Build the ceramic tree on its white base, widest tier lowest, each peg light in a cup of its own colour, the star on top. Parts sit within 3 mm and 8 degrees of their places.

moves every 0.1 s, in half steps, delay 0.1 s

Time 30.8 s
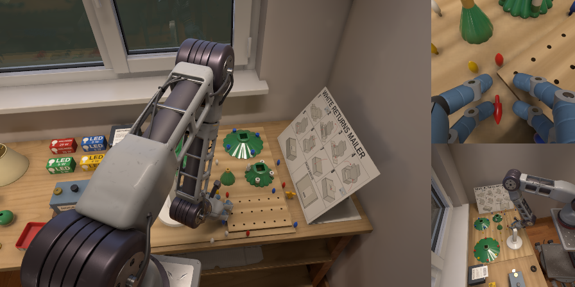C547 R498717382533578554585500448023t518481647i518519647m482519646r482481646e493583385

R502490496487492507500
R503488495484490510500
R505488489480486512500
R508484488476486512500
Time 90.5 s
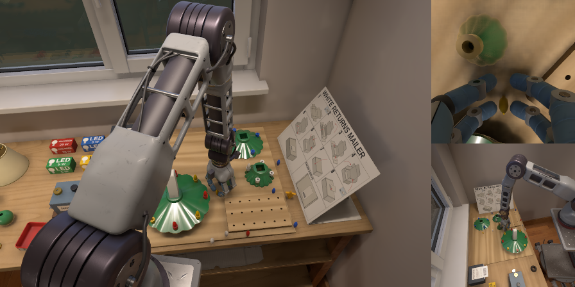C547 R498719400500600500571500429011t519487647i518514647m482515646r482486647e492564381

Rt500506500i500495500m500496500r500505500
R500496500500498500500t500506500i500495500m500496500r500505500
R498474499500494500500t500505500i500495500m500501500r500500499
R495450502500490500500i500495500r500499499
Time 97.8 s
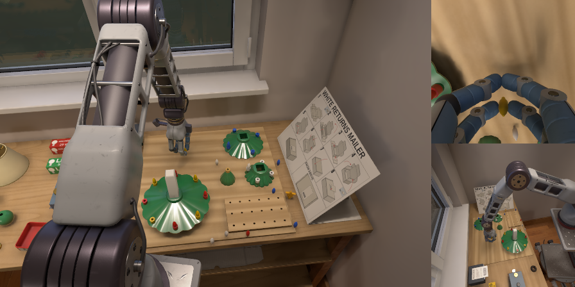C547 R457701430501600500514500599000t519492646i518505646m482512647r482488647e456555384

R436474411497460501500
R443476406500460500500
R448480404500460500500
R457484399497460501500
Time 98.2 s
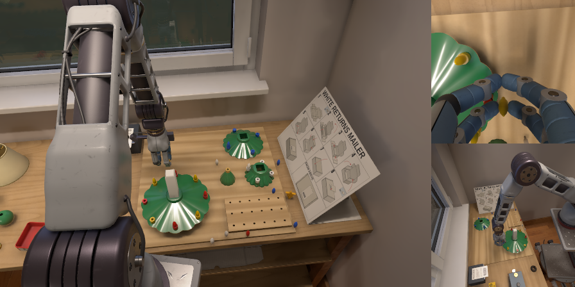C547 R445696410501600501485499599000t519492646i518505646m482512647r482488647e448544378

R463486396497462501500
R472490391498462499500
R480494395500462500500
R490500423499472502500
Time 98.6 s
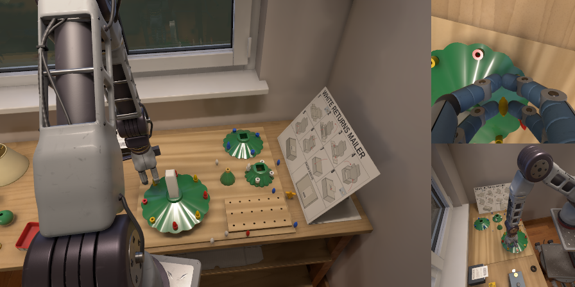C547 R439694388501600500458500591000t519492646i518505646m482512647r482488647e441538373

R498502456499484502500
R498504472497490501500
R498502474498492499500
R500502473500492500500
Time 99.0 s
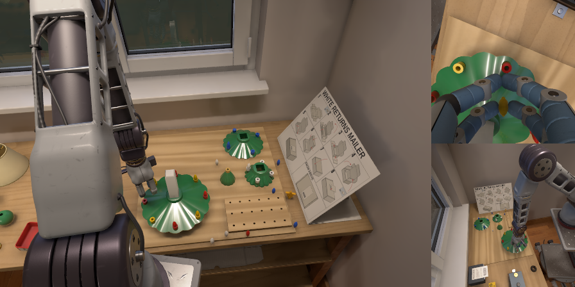C547 R438694380500600500450500586000t519492646i518505646m482512647r482488647e440537372

R502504474501492498500
R500504473501492498500t500502499
R499502475499492497500i500496498
R502502470498490499500
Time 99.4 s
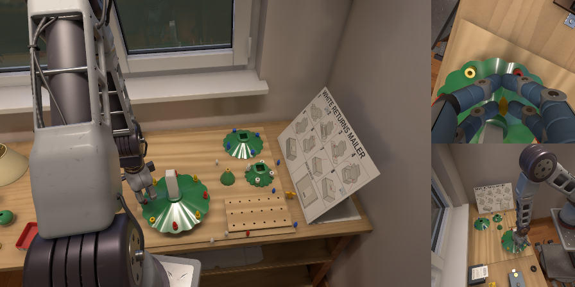C547 R438695374501600500444501583000t519492646i518505646m482512647r482488647e439537372

R506514445500480500500
R511526422500470500500t500502499
R510530433500474500500
R507528461500484500500
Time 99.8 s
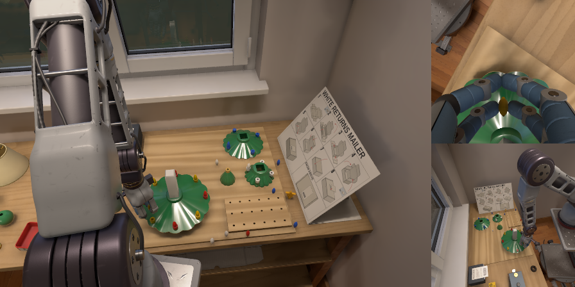C547 R440699362501600500431501573000t519492646i518505646m482512647r482488647e438542375

R502518483500492500500
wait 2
R500500500
hold
R501504503
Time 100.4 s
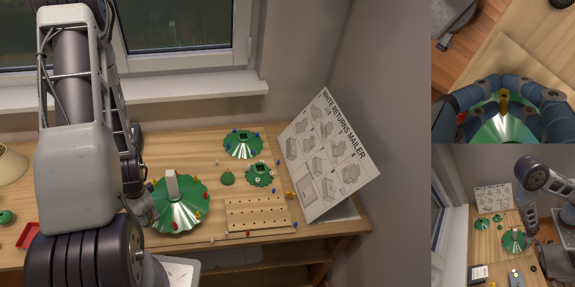C547 R440701360501600500429501570000t519492646i518505646m482512647r482488647e437545377

R502508505
R501514503
R500518500
R500518500t500499499i500500499m500496498r500504498
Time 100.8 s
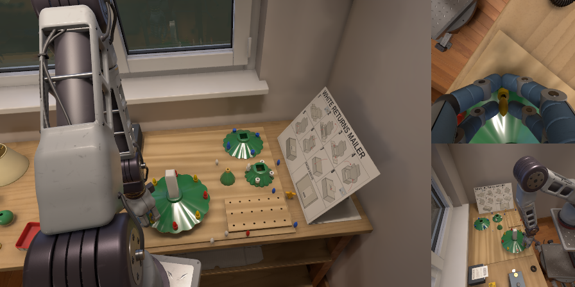C547 R440703361501600500429501570000t519492646i518505646m482512647r482488647e437548379

R500516500t500495500i500506500m500500499r500500499
Rt500493501i500510501m500503500r500497500
Rt500494501i500510501m500503500r500497500
Ri500506501m500503500r500497500
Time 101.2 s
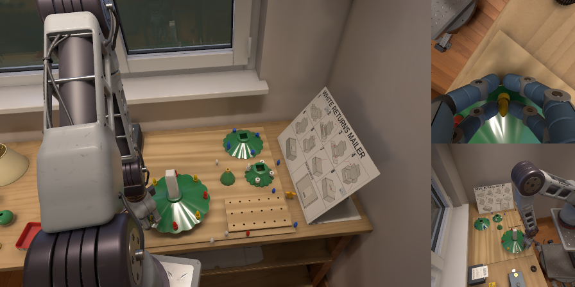C547 R440706361501600500429501570009t519487646i518512646m482514647r482486647e437550380

Rr500499500
R502496501t500499500i500502500m500502500r500498500
R504476502500498500500t500496500i500504500m500503500r500497500
R512456504500494500500t500497500m500503500
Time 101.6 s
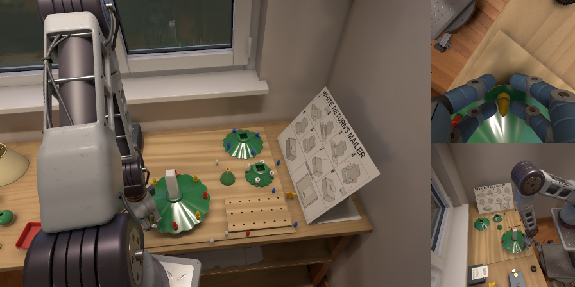C547 R441705361501600500429501570016t519484646i518516647m482516647r482484647e438548379

R541448508500488500500
R575454511500482500500
R600470506499480502500
R606484498500482500500
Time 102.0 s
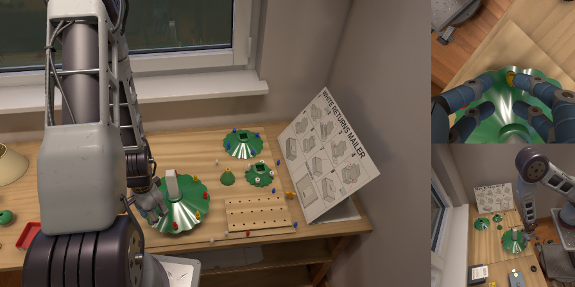C547 R454695363500600500421500561022t519481646i518519647m482519647r482481647e455538374

R610496491500482500500
R610502487500484500500
R609508484498484499500
R608512483499484497500
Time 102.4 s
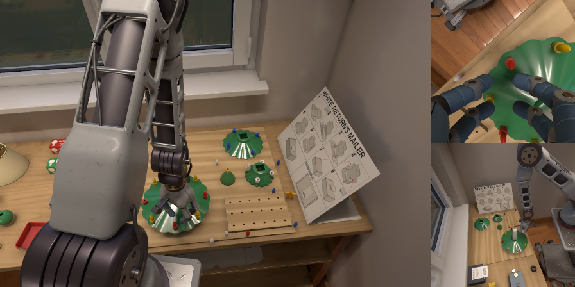C547 R474695361499600500415499553022t519481646i518519647m482519647r482481647e481538369

R606518482501486498500
R607522480500486500500
R606528482500486500500
R602532485499486497500
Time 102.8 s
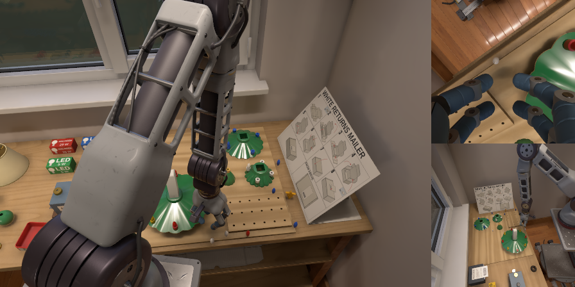C547 R496698357499600500410499543022t519481646i518519647m482519647r482481647e504542361

R597536487499488497500
R590538487500488500500
R565538488500492500500
R536530491501494498500
